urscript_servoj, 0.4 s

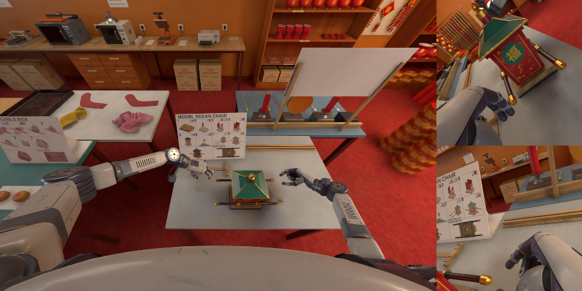R joints 0 31 6 63 104 -61 -31, 471 -345 898, 2 83 -56, 100 -2 1, 19, tips 16 23 124, 16 70 126, 6 44 74, -10 40 66, -21 39 59. L joints 50 36 -86 78 111 -39 -76, 482 83 899, 0 -14 -99, -1 99 -14, 52, tips 15 -13 124, 23 -80 125, 6 -80 125, -10 -40 66, -21 -39 59. Torso joints 907. Base. Head 0 51. Camera 126 0 1612, 63 0 -78, 0 -100 0
servoj([-0.0059, 0.5448, 0.1098, 1.1051, 1.8089, -1.0560, -0.5489]) # right
rq_move(206) # right
set_thumb([0.016, 0.023, 0.124]) # right
set_index([0.016, 0.070, 0.126]) # right
set_middle([0.006, 0.044, 0.074]) # right
set_ring([-0.010, 0.040, 0.066]) # right
set_little([-0.021, 0.039, 0.059]) # right
servoj([0.8711, 0.6326, -1.5054, 1.3539, 1.9336, -0.6811, -1.3192]) # left
rq_move(117) # left
set_thumb([0.015, -0.013, 0.124]) # left
set_index([0.023, -0.080, 0.125]) # left
set_middle([0.006, -0.080, 0.125]) # left
set_ring([-0.010, -0.040, 0.066]) # left
set_little([-0.021, -0.039, 0.059]) # left
set_torso([0.907])
set_base([0.000, 0.000, 0.0000])
set_head([0.0014, 0.8947])

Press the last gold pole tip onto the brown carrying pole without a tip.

servoj([0.0632, 0.6568, -0.0255, 1.1618, 1.6590, -1.1627, -0.6725]) # right
set_thumb([0.016, 0.024, 0.124]) # right
set_index([0.015, 0.070, 0.126]) # right
set_little([-0.021, 0.038, 0.059]) # right
servoj([0.8745, 0.6424, -1.5035, 1.3653, 1.9331, -0.6862, -1.3146]) # left
set_thumb([0.015, -0.014, 0.124]) # left
set_base([0.000, 0.000, -0.0001])
